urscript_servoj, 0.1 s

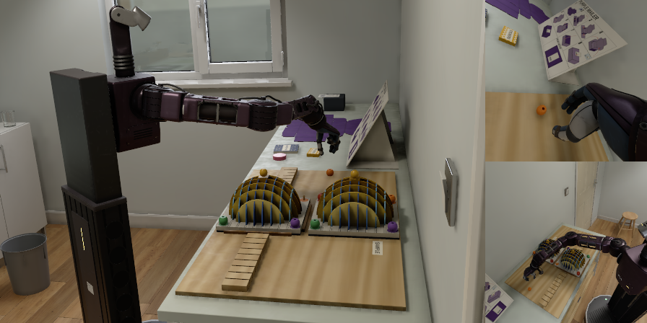R joints 78 52 -84 75 64 -53 35, 627 -315 116, -1 0 -100, 100 -8 -1, 31, tips 13 17 104, 17 61 105, 3 61 105, -8 32 49, -18 32 46. Torso joints 692. Base. Camera -744 -1638 683, 58 76 -30, 79 -62 -6
servoj([1.3658, 0.9121, -1.4673, 1.3015, 1.1158, -0.9243, 0.6023])
rq_move(156)
set_thumb([0.013, 0.017, 0.104])
set_index([0.017, 0.061, 0.105])
set_middle([0.003, 0.061, 0.105])
set_ring([-0.008, 0.032, 0.049])
set_little([-0.018, 0.032, 0.046])
set_torso([0.692])
set_base([0.000, 0.000, 0.0000])

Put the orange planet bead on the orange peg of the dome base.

servoj([1.3373, 0.7670, -1.4746, 1.1104, 1.0997, -0.8720, 0.5904])
set_index([0.018, 0.062, 0.105])
set_torso([0.690])
